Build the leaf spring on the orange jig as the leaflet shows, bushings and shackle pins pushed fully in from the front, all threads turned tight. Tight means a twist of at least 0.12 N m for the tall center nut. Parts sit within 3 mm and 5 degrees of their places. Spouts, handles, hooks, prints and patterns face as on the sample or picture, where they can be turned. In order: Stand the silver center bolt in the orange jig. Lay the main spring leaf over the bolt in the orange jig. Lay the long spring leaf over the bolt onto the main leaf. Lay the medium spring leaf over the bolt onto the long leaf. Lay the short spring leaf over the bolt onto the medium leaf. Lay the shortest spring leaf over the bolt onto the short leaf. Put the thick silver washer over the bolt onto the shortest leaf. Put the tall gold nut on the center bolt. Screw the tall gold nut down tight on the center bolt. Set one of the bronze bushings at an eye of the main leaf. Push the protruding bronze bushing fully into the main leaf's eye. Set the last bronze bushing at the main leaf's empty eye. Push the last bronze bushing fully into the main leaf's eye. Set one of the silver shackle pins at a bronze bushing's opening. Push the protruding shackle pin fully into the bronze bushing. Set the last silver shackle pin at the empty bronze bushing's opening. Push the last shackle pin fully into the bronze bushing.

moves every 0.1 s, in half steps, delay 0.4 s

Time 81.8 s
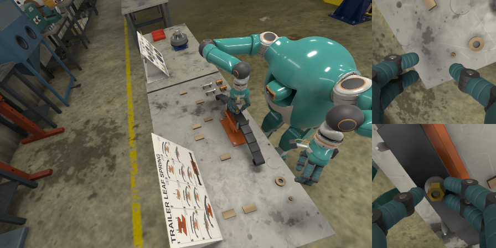C551 R543668407500600500401500512022t500480645i512519647m488519647e510615475 L574651309478595478531528591035t500527646i512475647m488475647e657601298

R500500500503396501500t500505500i500495500m500495500
R500500500500412500500t500505500i500495500m500495500
R498500501500446500500t500505500i500495500m500495500
R498500501500486500500t500505500i500495500m500495500
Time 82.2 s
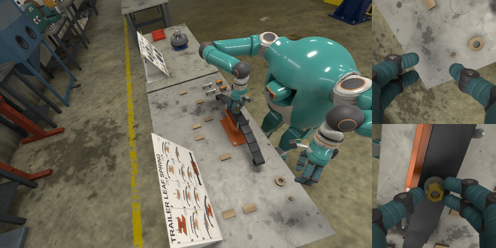C551 R542668408500600499424499435022t500480645i512519647m488519647e509618475 L574651309478595478531528591035t500527646i512475647m488475647e657601298

R500500500500532500500t500500501i500495500m500497500e501488502
R502500499500568500500t500499500i500494500m500500499
R502500499500590500500i500494499
R502502499500600500500i500493499
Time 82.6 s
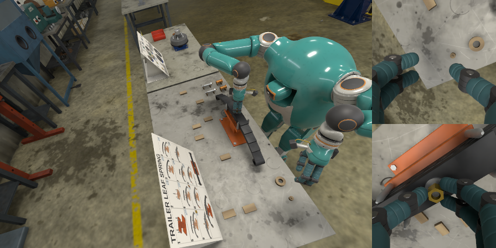C551 R542668408500600500476500403012t500485645i512514647m488514647e509621475 L574651309478595478531528591035t500527646i512475647m488475647e657601298

R500500500500604500500t500506498i500497498m500497499
R500500500498606501500t500512495i500492496m500492497
R502500499498606501500t500518492i500487494m500487495e502482504
R502500499499606498500t500518492i500485494m500487495
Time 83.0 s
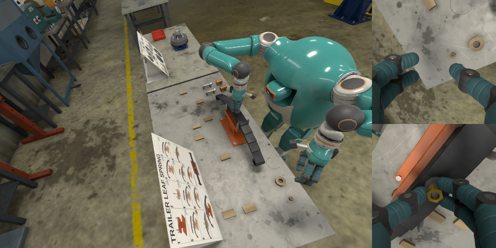C551 R542668408500600500439500421011t500484646i512510647m488513647e509618475 L574651309478595478531528591035t500527646i512475647m488475647e657601298

R499500498499606498500i500486494m500487495
R499500498500606500500t500511496i500491496m500490497
R500498500500606500500t500512495i500490496
R500498500498606501500t500514494i500489495m500489496e502482504
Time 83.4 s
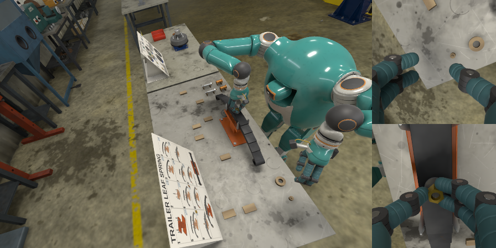C551 R543668407499600500401499486007t500487645i512509647m488512646e510616475 L574651309478595478531528591035t500527646i512475647m488475647e657601298

R500500500498606501500t500512495i500490496m500490496
R500500500499606498500t500511495i500491496
R502500499499606498500t500513494i500489495m500489496
R502500499500606500500t500515493i500488494m500488495e503482501
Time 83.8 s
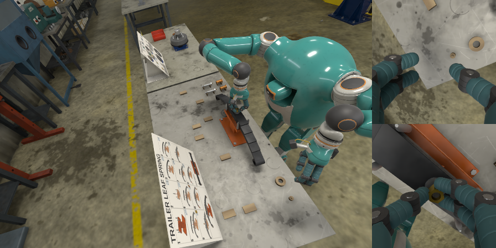C551 R542668407500600500419500559006t500487645i512508647m488512646e510614475 L574651309478595478531528591035t500527646i512475647m488475647e657601298

R502500499500606500500t500516492i500487494m500487494
R500498500498606501500
R500498500497606499500
R500498500497606499500e505480504
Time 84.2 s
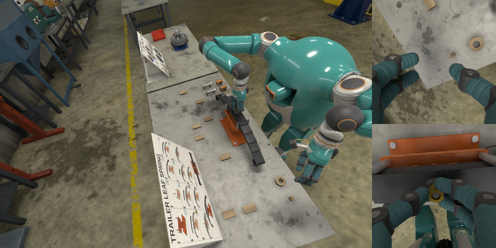C551 R542668407500600500485500599006t500487645i512508647m488512646e510611475 L574651309478595478531528591035t500527646i512475647m488475647e657601298

R500498500499604498500
R500498500500604500500t500514494i500490496m500489496
R500498500500606500500t500511495i500492496m500491496
R500498500500606500500
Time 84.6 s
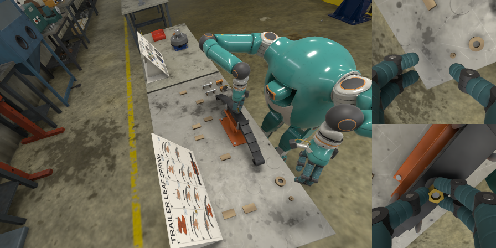C551 R542668407500600500559500581006t500487645i512508646m488511646e511608476 L574651309478595478531528591035t500527646i512475647m488475647e657601298

R500498500499606498500t500512495i500491496m500490496e507478501
R500498500497604499500t500514494i500489496m500489496
R500498500498598501500t500516493i500488495m500488495
R500498500500584500500t500514494i500489496
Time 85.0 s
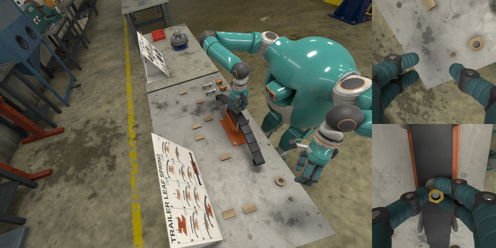C551 R542668407500600500599500517006t500487645i512508646m488511646e512604476 L574651309478595478531528591035t500527646i512475647m488475647e657601298

R499498498500550500500t500512495i500491496m500490496
R499498498500520500500t500511495i500492496
Rt500512495i500491496
Rt500514494i500490495m500489495
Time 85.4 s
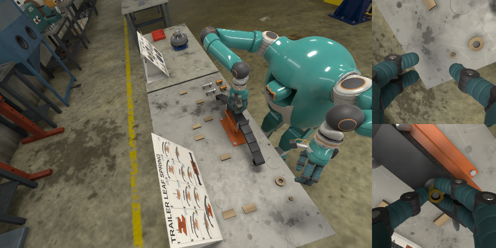C551 R542668408500600500583500444006t500487645i512508647m488511646e513600477 L574651309478595478531528591035t500527646i512475647m488475647e657601298

Rt500511495i500492496m500491496
Rt500504499i500497499m500497499
Rt500499500i500501500m500501500
Rt500498500i500502500m500502500
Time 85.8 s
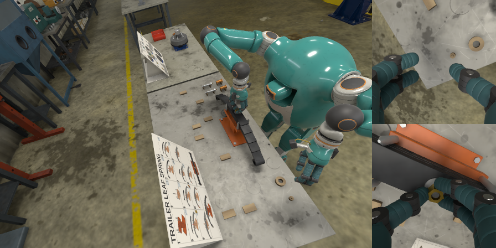C551 R542668408500600500568500427007t500486646i512509647m488512646e513599476 L574651309478595478531528591035t500527646i512475647m488475647e657601298

Rt500497500i500503500m500503500
Rt500496500i500504500m500504500
Rt500494500i500511500m500507500
Rt500497499i500511499
Ri500509499m500503500
Ri500502500
R501500502500494500500
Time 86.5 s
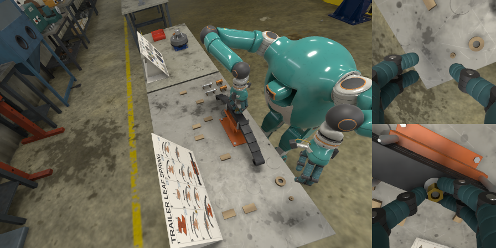C551 R542668408500600500568500427015t500482646i512512647m488516646e513599476 L574651309478595478531528591035t500527646i512475647m488475647e657601298

R500500500500462500500
R500500500500428500500i500498500
R500502500500404500500
R500502500501392502500i500499500e496514497
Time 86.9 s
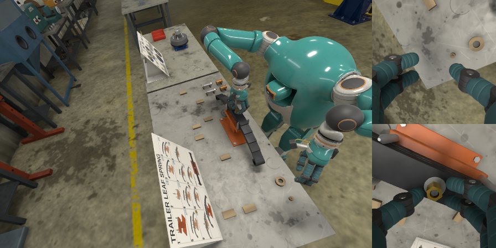C551 R542668407500600500569500427024t500480645i512521646m488520646e513599476 L574651309478595478531528591035t500527646i512475647m488475647e657601298

R499500498501388502500
R501500497503388501500
R501500497502388499500
R502500499500388500500
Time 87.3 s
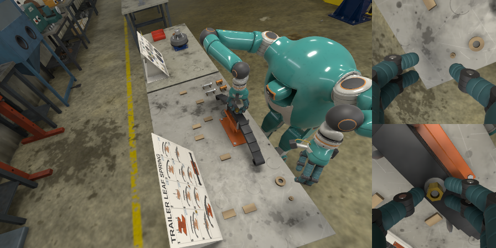C551 R542668407500600499597500474023t500480645i512520646m488520646e512602477 L574651309478595478531528591035t500527646i512475647m488475647e657601298

R502500499500388500500e497512499
R503502501501388502500
R502500499501386502500
R502500499501386502500
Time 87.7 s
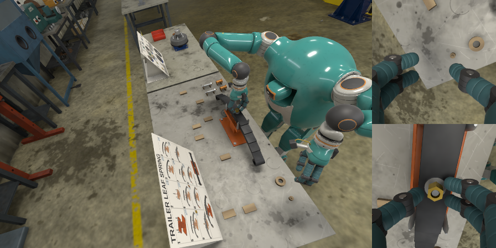C551 R542668407500600500584500554023t500480645i512519646m488520646e512605476 L574651309478595478531528591035t500527646i512475647m488475647e657601298

R500500500500388500500
R501502502502388499500
R503500501501388502500e498510496
R503500501501386502500
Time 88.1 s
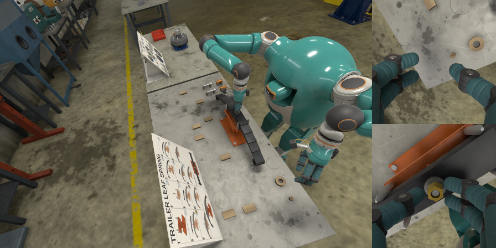C551 R542668407500600500517500599023t500480645i512519646m488520646e511609475 L574651309478595478531528591035t500527646i512475647m488475647e657601298

R501500502500386500500
R501500502502388499500
R499500503502388499500e498510501
R498500501500388500500
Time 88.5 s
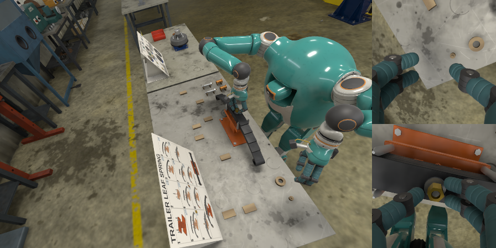C551 R543668407499600500439500579023t500480645i512519646m488520646e510612475 L574651309478595478531528591035t500527646i512475647m488475647e657601298

R498500501500386500500
R501500502501386502500
R501500502500388500500
R501500502500390500500t500503500i500496500m500496500e500508500
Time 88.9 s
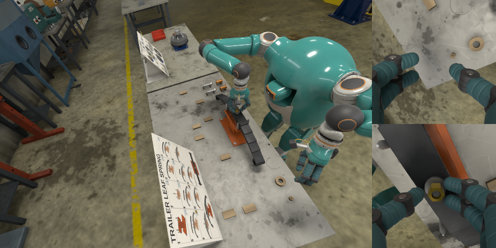C551 R543668407500600500400500508023t500480645i512519646m488520646e510615475 L574651309478595478531528591035t500527646i512475647m488475647e657601298

R498500501500396500500
R497500499501410502500t500504500i500495500m500495500
R499502498500446500500t500504500i500495500m500495500
R500500500500486500500i500495500m500495500
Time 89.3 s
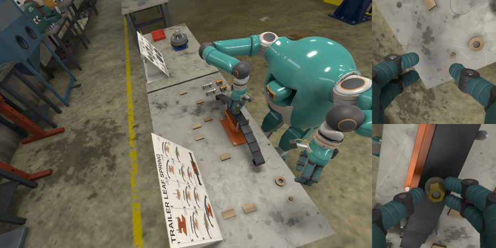C551 R543668408500600500427500432022t500480645i512519646m488520646e509618475 L574651309478595478531528591035t500527646i512475647m488475647e657601298

R500500500500534500500t500504501i500495500m500495500
R500500500500572500500t500499500i500495500m500499500
R502500499500596500500i500495500m500501500
R502500499500608500500i500494500e501482502
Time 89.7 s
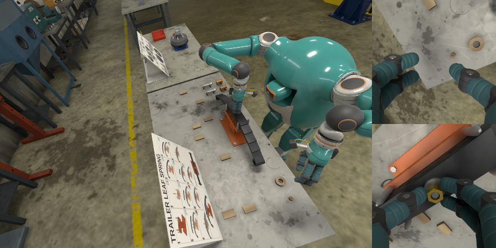C551 R542668408500600499471499404012t500484645i512514647m488514647e509620475 L574651309478595478531528591035t500527646i512475647m488475647e657601298

R502500499500612500500i500493499
R500500500499612498500t500506498i500495497m500494498
R501502502499612498500t500513495i500492495m500489496
R501502502500612500500t500517493i500489494m500485494
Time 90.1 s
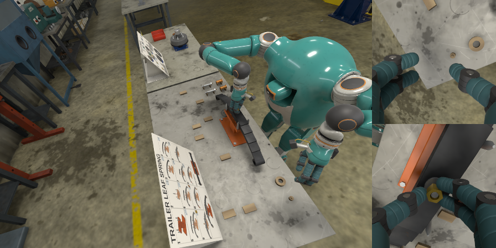C551 R543668407500600500425499434011t500483645i512510647m488513647e509619475 L574651309478595478531528591035t500527646i512475647m488475647e657601298

R501500502500612500500t500515494m500485494e503480501
R501500502500612500500i500489495
R501500502499612498500i500492496m500484493
R501500502499614498500i500496498m500483493
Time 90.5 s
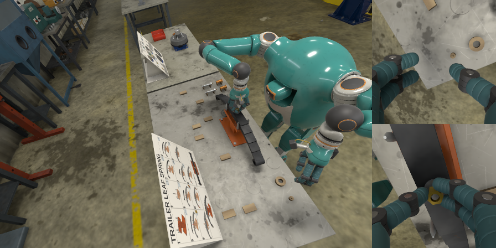C551 R542668407500600500401500510006t500487644i512506646m488514647e510616475 L574651309478595478531528591035t500527646i512475647m488475647e657601298

R503500501500612500500
R504500500500612500500e503480501
R504500500497612499500
R503498501497612499500
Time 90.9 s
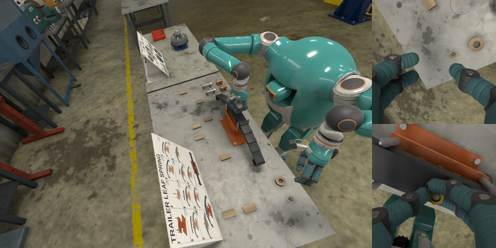C551 R542669407500600500440500580003t500488644i512502644m488514647e510613475 L574651309478595478531528591035t500527646i512475647m488475647e657601298

R503500501499612498500
R504500498499612498500t500514493i500497499
R504498498500612500500e504478500
R504498498498612501500
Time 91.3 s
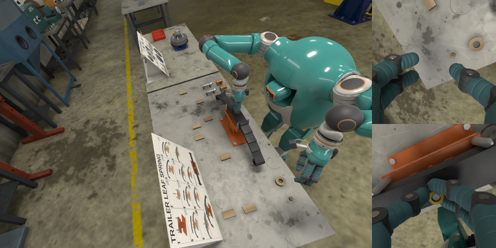C551 R542669407500600500519500598003t500488644i512502644m488514647e511609475 L574651309478595478531528591035t500527646i512475647m488475647e657601298

R503498496497612499500
R503498496497612499500
R503498496497614499500e506480499
R502498495500612500500i500498499m500482492
